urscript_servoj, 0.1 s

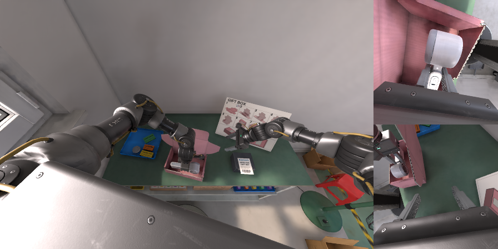R joints 73 27 -106 73 -35 19 47, 566 -104 963, -3 62 -79, 100 4 0, 78. L joints 69 10 -122 93 -55 -22 88, 393 106 857, -1 0 -100, -99 -12 1, 27. Torso joints 935. Base. Camera 123 22 1625, 60 18 -78, 29 -96 0
servoj([1.2666, 0.4665, -1.8564, 1.2786, -0.6188, 0.3333, 0.8229]) # right
rq_move(74) # right
servoj([1.2062, 0.1819, -2.1238, 1.6238, -0.9646, -0.3801, 1.5394]) # left
rq_move(193) # left
set_torso([0.935])
set_base([0.000, 0.000, 0.0000])

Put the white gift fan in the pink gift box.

servoj([1.1470, 0.1602, -2.1565, 1.5206, -0.8964, -0.3867, 1.4607]) # left
rq_move(214) # left
set_base([0.000, 0.000, 0.0001])
